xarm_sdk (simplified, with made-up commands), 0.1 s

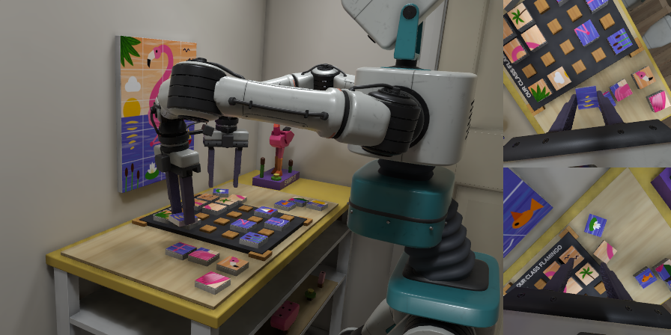R 581 -140 80, 3 -4 -100, -77 -63 0, 64. L 506 167 82, -6 -13 -99, -92 39 0, 48. Base. Camera -92 993 455, 44 -86 -24, -88 -47 6
right.set_servo_cartesian([580.7, -139.5, 80.2, -179.9, -3.0, -50.6])
right.set_gripper_position(427)
left.set_servo_cartesian([506.3, 167.0, 81.9, 179.8, -8.2, -113.1])
left.set_gripper_position(320)
base.move(0.0, 0.0, 0.0)

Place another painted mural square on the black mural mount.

right.set_servo_cartesian([578.2, -146.9, 79.9, -180.1, -2.7, -54.6])
left.set_servo_cartesian([494.4, 156.1, 82.1, 179.8, -8.2, -122.5])
left.set_gripper_position(302)
